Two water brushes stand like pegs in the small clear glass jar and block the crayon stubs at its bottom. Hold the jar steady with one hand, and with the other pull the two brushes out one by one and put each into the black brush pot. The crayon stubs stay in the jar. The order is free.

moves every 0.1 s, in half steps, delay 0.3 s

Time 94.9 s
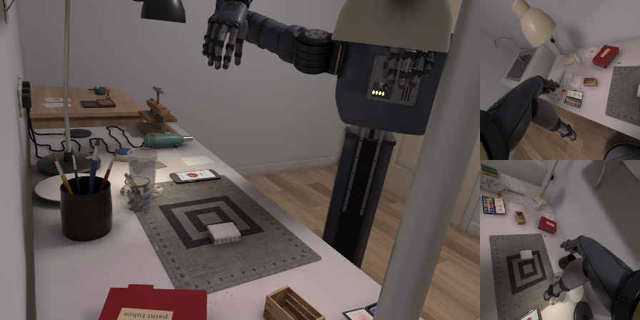C520 R498518459500600500473500404096t515488623i521606624m504606625r487607622l472604602e491491558 L571512410500600500526500596096t515512623i521394624m504394625r487393622l472396602e656461412

hold
R500504500 L500504500
R500516500e500516500 L500516500e500516500
R500532500e500534500 L500532500e500534500
R500544500e501542502 L500546500e500544500
R500552500e503542503 L500552500e499546498
R502550499e501542502 L500550500e499544498
R502540499e500542500 L500540500e500540500
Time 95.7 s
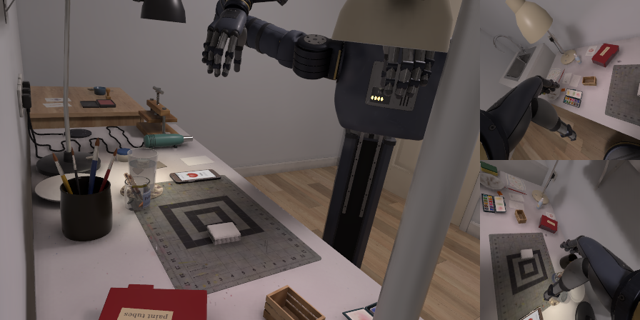C520 R498523459500600500473500404096t515488623i521606624m504606625r487607622l472604602e491495559 L571518410500600500526500596096t515512623i521394624m504394625r487393622l472396602e656465412

R500540500e500542500 L501538502e500540500
R500540500e500540500 L501540502e500540500
R500536500e500540500 L500538500e500540500
R500530500e497540499 L502530499e501538502
R500518500e497532497 L502518499e501526504
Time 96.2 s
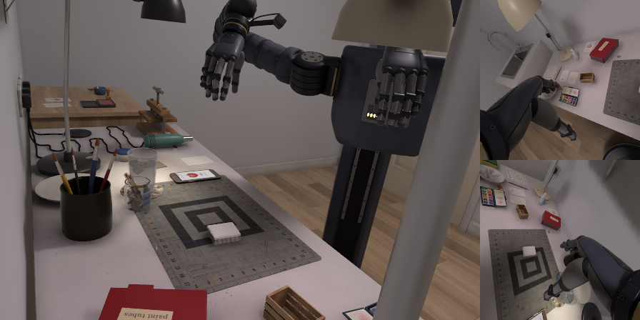C520 R498536458500600500473500404096t515488623i521606624m504606625r487607622l472604602e492507559 L571530410500600500526500596096t515512623i521394624m504394625r487393622l472396602e656477412

hold
hold
hold
hold
hold
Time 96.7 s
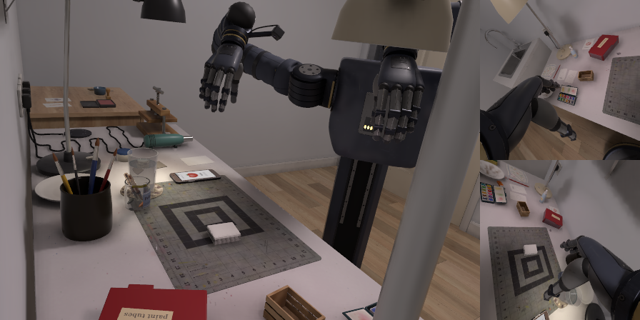C520 R498542458500600500473500404096t515488623i521606624m504606625r487607622l472604602e491515558 L571536410500600500526500596096t515512623i521394624m504394625r487393622l472396602e656485412

R485514499499510498500t500505501i500495501m500495500r500495500l500497502
R464528496497520499500
R449540493497528497500t500505501i500494501m500495500r500495500l500497502
R438548492497532497500t500505500i500495500m500495500r500495500l500496502
R433552492497534497500m500495500r500495500
R433552492497536497500t500511502i500496501m500497500l500497501
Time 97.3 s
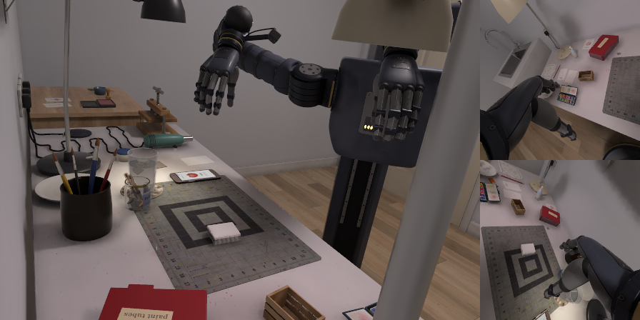C520 R494545458501600499466500406095t515492624i521601625m504603625r488603622l472602604e492514559 L571536410500600500526500596096t515512623i521394624m504394625r487393622l472396602e656485412

R433550492495538498500t500501500i500500499m500498500r500499500l501500500
R433550492495538498500i500501500l500499500
R433550492497536497500l500499501
R433548490497536497500l500499500
R431546491497536497500i500499500
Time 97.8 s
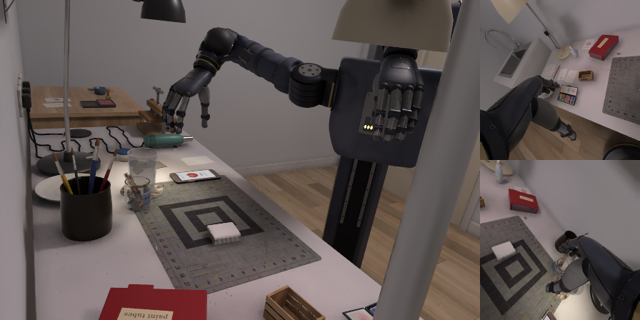C520 R476559456504600495437499422080t515501625i521595626m504597625r488597622l472598606e492512558 L571536410500600500526500596096t515512623i521394624m504394625r487393622l472396602e656485412

R429544491497536497500
R431540491495534498500l500499501
R438536492496532499500
R455526493497524499500
R471516496500516500500l500501500
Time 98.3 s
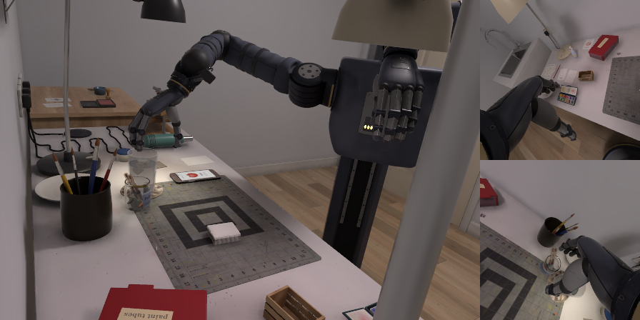C520 R457572454506599491414500449084t515497624i521596626m504596625r488597622l472597606e486514551 L571536410500600500526500596096t515512623i521394624m504394625r487393622l472396602e656485412

R487508498500508500500
hold
hold
hold
R500500500
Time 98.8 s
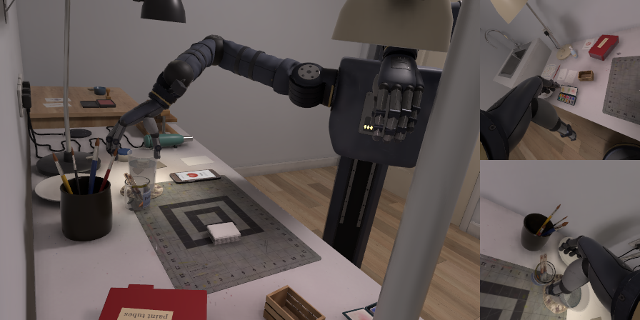C520 R446578452505599487406500466084t515497624i521596625m504596625r488597622l472596607e482518545 L571536410500600500526500596096t515512623i521394624m504394625r487393622l472396602e656485412

R502512499
R503536497
R504556494
R504566492
R504562492
R504548494
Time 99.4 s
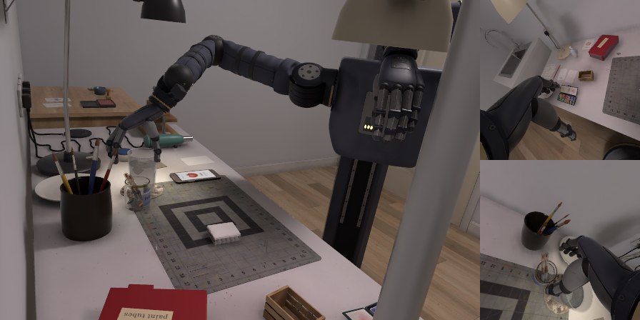C520 R446582452505599487406500466084t515497624i521596625m504596625r488597622l472596607e482518545 L571536410500600500526500596096t515512623i521394624m504394625r487393622l472396602e656485412

R503534497t500509500i500492500m500492500r500492500l500492503
R503528497t500513500i500488500m500488500r500488500l500488503
R501518497t500512500i500489500m500488500r500488500l500488502
R501508497t500511500i500489500m500488500r500488500l500491500
Rt500502500i500499500m500500499r500495500l500499498
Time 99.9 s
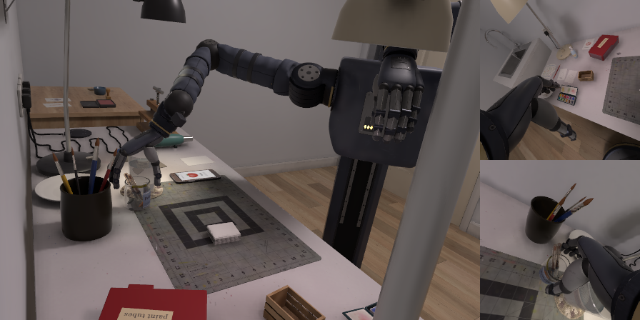C520 R447597450505599487406500466080t515499624i521594626m504595625r488595622l472594607e479522540 L571536410500600500526500596096t515512623i521394624m504394625r487393622l472396602e656485412

Rt500508500i500498500m500500499
Rt501516499i500496500m500498500
Rt501519498i500492499m500495500
Rt501517498i500491499
Rt500519497i499487498m500490498r500496500l500496500
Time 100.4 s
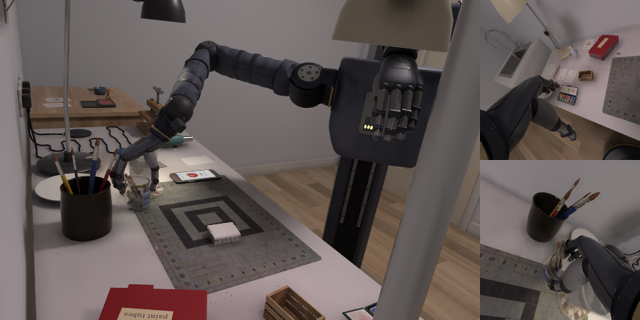C520 R447599450505599487406500466059t515510624i521583626m504585625r488581622l473582609e479523539 L571536410500600500526500596096t515512623i521394624m504394625r487393622l472396602e656485412

Ri499487499
Rm500490499
Rt500520497r500497500
R500492500
R499476496
R497462492
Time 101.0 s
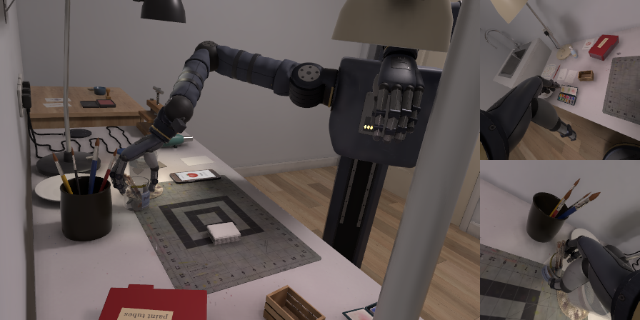C520 R447599449505599487406500466056t516512624i521582625m504584625r487578622l473579609e479523539 L571536410500600500526500596096t515512623i521394624m504394625r487393622l472396602e656485412

R499454490
R499458492
R498470494e501504502
R499482496e500506500
Re499502498
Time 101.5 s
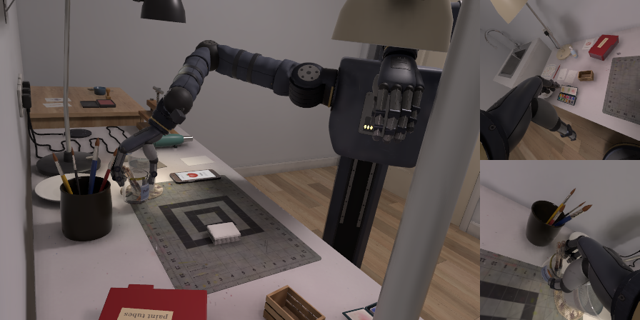C520 R447592448505599487406500466055t516512625i521581625m503583625r487577622l473579609e479522540 L571536410500600500526500596096t515512623i521394624m504394625r487393622l472396602e656485412

hold
hold
hold
R523498481500504500500 L495510487503502508500t500496501i500505501m500505500r500505500l500503502
R546498462500508500500 L490520472506502517500
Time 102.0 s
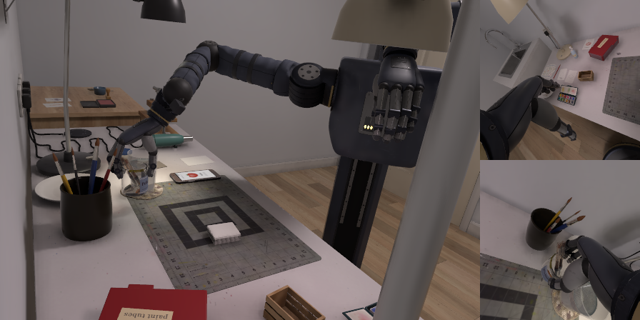C520 R446588447505599487406500466055t516512625i521581625m503583625r487577622l473579609e479522540 L571536410500600500526500596096t515512623i521394624m504394625r487393622l472396602e656485412

R567498442500512500500 L488530455509504525500i500506501m500505500r500505500l500503502
R580496431500514500500 L487538445511506530500t500495501m500501500r500504500l500503502
R583496430501514502500 L484542444512504534500t500484502i500507501m500503500
R583496430501514502500 L482540445510504535500t500495501i500502500m500501500
R585498429500514500500e495562391 L481540447510506535500t500488501i500506501m500505500
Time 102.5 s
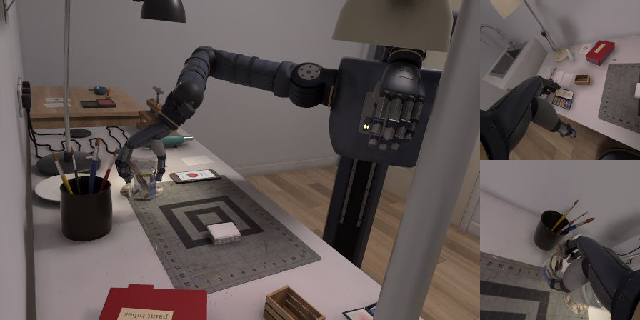C520 R455588440504599487404500472055t515512625i521581625m503583625r487577622l473579609e476528534 L568540404489599504528499596094t515508624i521400625m504399625r487398622l472399604e661491408

R585498429500516500500 L479540448510506535500t500507498i500497499m500501500
R583496430500516500500 L476540451512504534500
R584498432502514499500t499521497i500489499m501492499r500497499 L471540455512504534500
R584498432502514499500 L463538462510504535500t500503500
R582500433500514500500e543522387 L459536468509504533500
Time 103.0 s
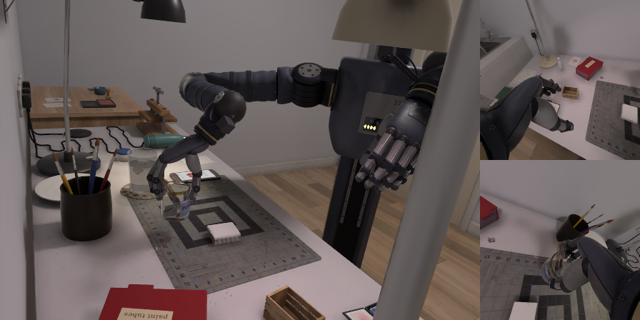C520 R478587420501599486401499486055t515512625i521581625m503583625r487577622l473579609e474545505 L562551390459590516534498594077t515496626i521406626m504403625r488401622l472401605e671510400

R575508437500512500500e540496403 L454534478511504530500
R565520445500510500500e534482422 L453530487510504528500
R544538463e524484449 L463520492506502523500
R523550481499502498500e515500476 L475512496503502516500
R511544494e508512493 L487504498
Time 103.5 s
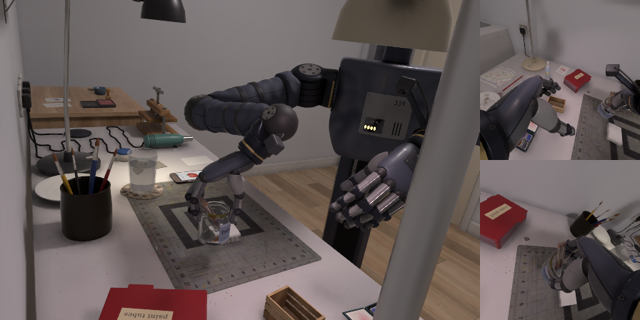C520 R501588401500599487400500500055t515512625i521581626m504584626r487577621l473579609e483553474 L550561380436571528539499592088t515504625i521402625m504402625r488401622l472401605e672529397

R504530501t500516498i499492499m501493499r500499500e504510499
R501514502498500501500t500505500i500497500m500498500
Rt500499500i500501500m500501500r500501500l500501500
Rt500498500i500502500m500502500r500502500l500503500
Rt500497500i500504500m500504500r500504500l500504500
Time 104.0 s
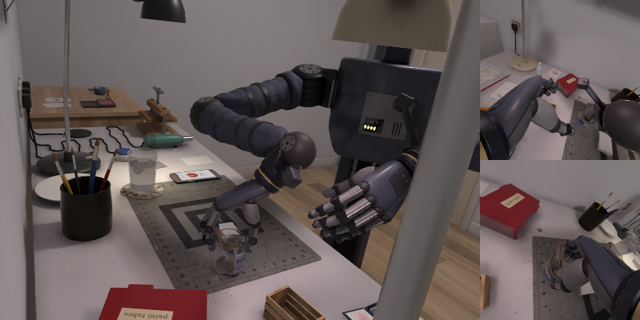C520 R507599395500599487400500502056t515512625i521581626m504584626r487577621l473579609e487553467 L544564379428562532541500591087t515504625i521402625m504402625r488401622l472401605e669536397

Rt500496500i500504500m500504500r500505500l500505500
Rt500489500i500511500m500511500r500516500l500513498
R500500500t500489500i500511500r500516500l500513498
hold
Rr501505500
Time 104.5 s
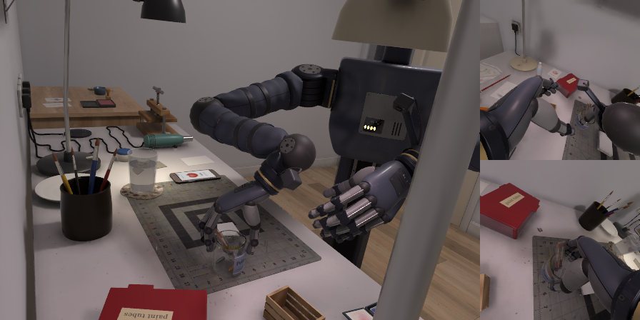C520 R507599395500599486400500503065t515507625i521586626m504588626r487582621l472584609e487553467 L544564379428562532541500591087t515504625i521402625m504402625r488401622l472401605e669536397

Rl500502499
hold
hold
R501474502e499484496
R499446504e494456494
R499428509502500499500e487434498
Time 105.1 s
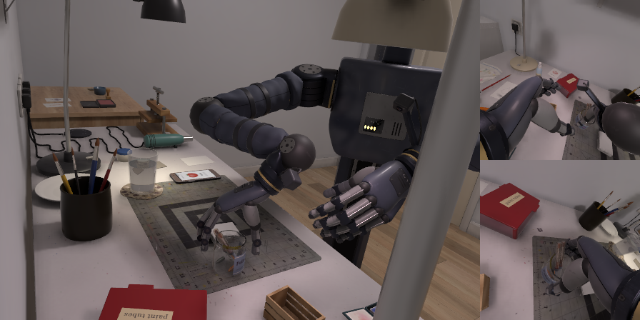C520 R507599395500599486400500503085t515497625i521596626m504597626r488597622l472596607e487553467 L544564379428562532541500591087t515504625i521402625m504402625r488401622l472401605e669536397

R498424507504496499500e490432497
R492436496508488493500e489440506
R485452488512478485500e489448512 L500500500e500500500
R479470484515474482500e489458512
R479482482515474484500e495474510 L496504501
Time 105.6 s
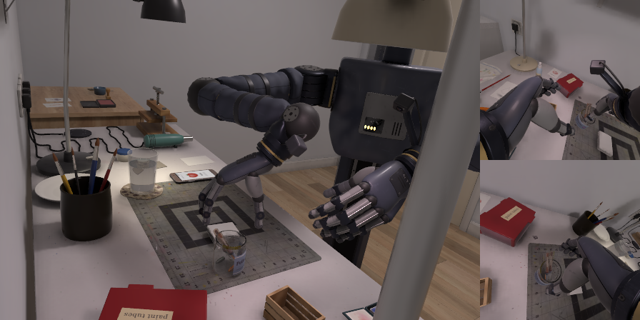C520 R507583396501599488400501500085t515497625i521596626m504597626r488597622l473596607e485541466 L544564379428562532541500591087t515504625i521402625m504402625r488401622l472401605e669536397

R482488479515472484500 L486514507
R482492479515472482500 L471530513
R482494479515474482500 L459544517
R480496480515474484500 L454550521
R482496479515472484500 L452552521
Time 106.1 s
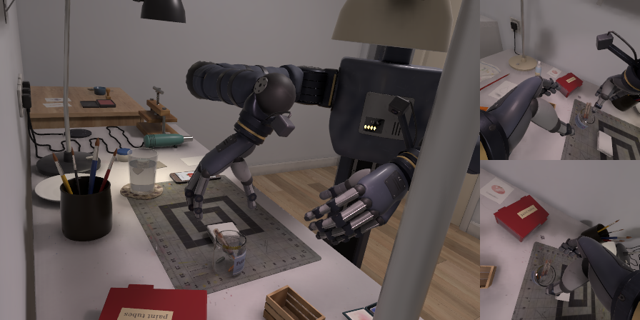C520 R502577392518598505405519477085t515497625i521596626m504597626r488597622l473596607e483532469 L542566380428562532541500591087t515504625i521402625m504402625r488401622l472401605e668537397

R482496479515472482500 L452552521
R482496479515472482500 L452552521
R483496481514474485500 L452550521
R484496480514476485500 L454550521
R487496481512476485500 L458546519
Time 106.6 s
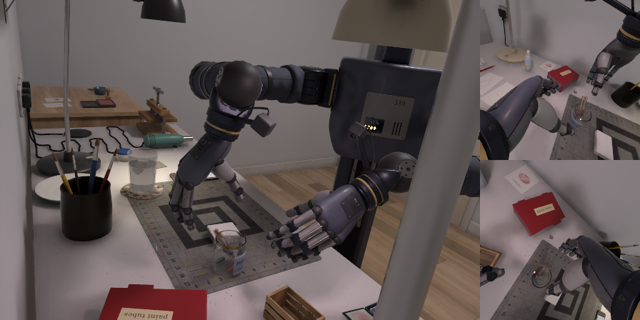C520 R497576387531591526419540458085t515497625i521596626m504597626r488597622l473596607e486531464 L529580386428562532541500591087t515504625i521402625m504402625r488401622l472401605e655547398

R491498486509482490500 L467536514
R494498494507490495500 L478524510
R497498499503494497500 L491510505
R500500500
hold
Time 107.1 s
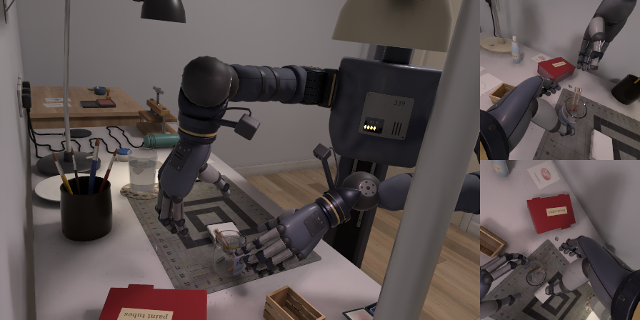C520 R494575383536583543435555448085t515497625i521596626m504597626r488597622l473596607e493530456 L518593391428562532541500591087t515504625i521402625m504402625r488401622l472401605e643557403

L500500500
hold
Ri500502500r500498500
Rt500497500i501505500m501503500r500482498l500494502
Rt500493499i502508499m501506500r501453481l504466501
Rt500492499i502507499m502508500r502447456l507446480
Rm501507500r502466450l506454455
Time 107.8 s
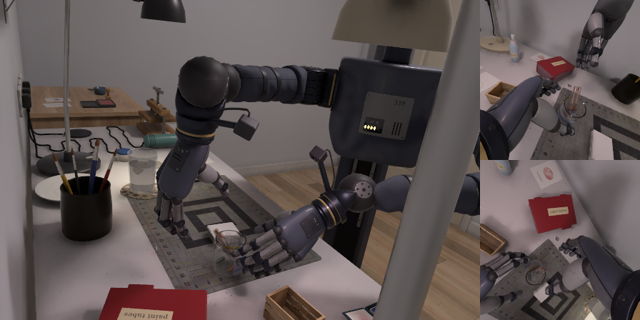C520 R494575383536582544436556447085t515497625i521597626m504597626r488597622l473596607e494530454 L517593391428562532541500591087t515504625i521402625m504402625r488401622l472401605e642558404

Rr501489469l502479455
Rl500499475
Rr500500498l499503492
R501500502t500508501i500496500m500496499r500501496l500501496 L498502501
R505510507t500516501i500488500m500488499 L486514507
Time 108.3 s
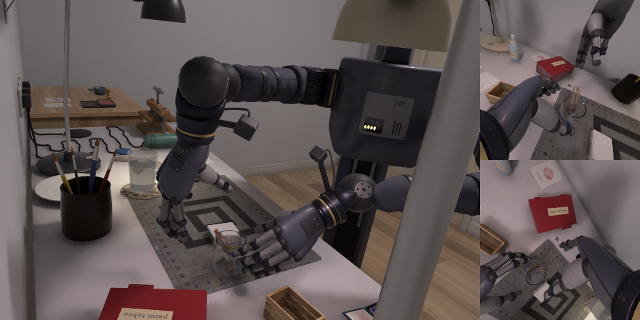C520 R494575383536582544436556447096t515489623i523604625m506606626r490540571l479537569e494530454 L517593391428562532541500591087t515504625i521402625m504402625r488401622l472401605e642558404

R508520512500502500500t500515501r500500497 L471528514
R509524514t500512500i500493499m500487500 L466530516
R509524514502500499500t500513500i501491500m500487501 L469526513t500497500i500505500m500504500r500504500l500501501
R508524512t500514500i500488500m501487500 L474522511t500489500i500513500m500512500r500512500l501508503
R510520509502502499500t500513500i500489500m501488500e493502509 L480516509t500489500i500513500m500512500r500512500l501509504
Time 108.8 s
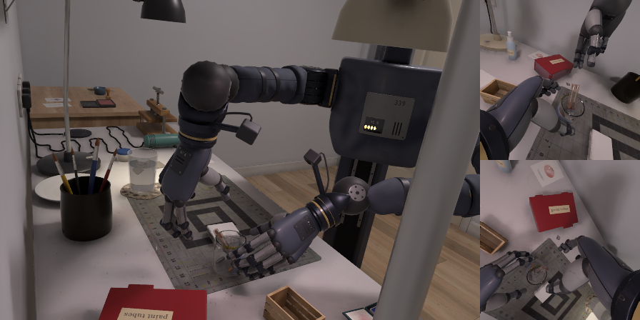C520 R495577384536582544436556448077t515502624i523593626m506596625r490540567l478539560e492532456 L514596393428562532541500591087t515504625i521402625m504402625r488401622l472401605e638560406

R506512506t500510500i500489500m500488500 L489508506t500490500i500513500m500512500r500512500l500512503
R501502504500500500500t500509500i500488500m500488500 Lt500490500i500506500m500511500r500511500l500511501
Rt500503500i500491500m500493500 Lt500491500i500505500m500505500r500505500l500506500
Rt501504499i500497499m500497499r500500499 Lt500501500i500501500m500499500r500505500l500504499
Rt500501500i500496500m500497500r500501500 Lt500494500i500505500m500501500
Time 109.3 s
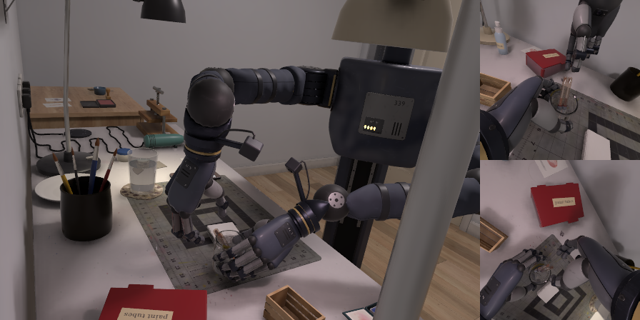C520 R497582387537581545435557449043t515520625i524578626m507577625r490540566l478539560e490533458 L507602396428562532541500591063t515493625i521417625m504414625r488414622l473412609e632563409

Rt500503499i500497499 Lt501486499i500509499m500504499
Rt501510498i499494499m500495499r500500498l501501498 Lt501479498i500511499m500506499r500502500
Rt500503500i500499500m500499500r500499500l501500500 Lr500503500
R503504503501500502500t501507499i500497500m500497499r500500498l500500499 Lt501479498i499512499m500507499l500503500
R509514507503502503500t500497501i500501501m500500501r500500501l500500501
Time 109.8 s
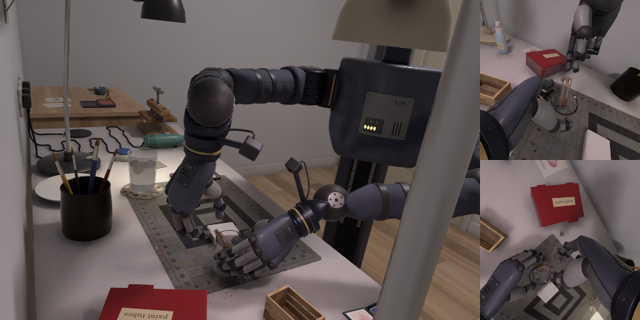C520 R497582387537582545435557449026t515527624i523567625m506568625r490541566l478539560e490533459 L507602396428562532541500591058t515492625i521419625m504418625r487421622l473421609e632563409

R510520511t499496501m500501501l500500501 Ll500502500
R511522513503502501500i500502500
R510522511503504503500t500503501i501495500m500495500 L501500502
R510518509503502503500t500505500i501495500
R508512506t500506500m500494500
